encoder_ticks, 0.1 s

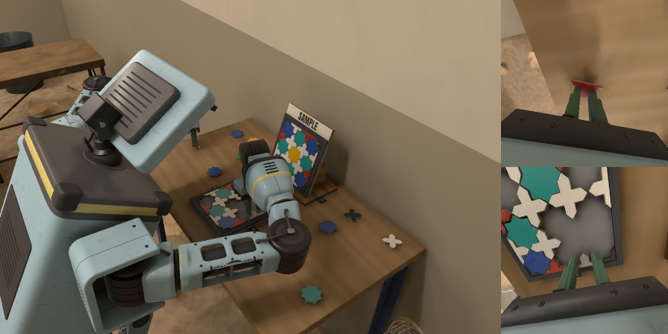R joints 117 24 -81 99 87 -98 -15, 501 -71 39, 0 1 -100, 100 -1 0, 26. L joints 131 61 -101 96 95 -87 10, 533 377 27, 0 0 -100, -41 -91 0, 15. Torso joints 342. Base. Camera -11 -806 878, 45 66 -60, 83 -56 0
3383,2316,1130,3172,3043,937,1881,26,3538,2737,901,3136,3124,1060,2163,15,342,0,0,2048

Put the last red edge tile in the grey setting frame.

3397,2340,1135,3156,3058,929,1809,30,3565,2722,904,3148,3142,1037,2207,10,343,0,0,2048
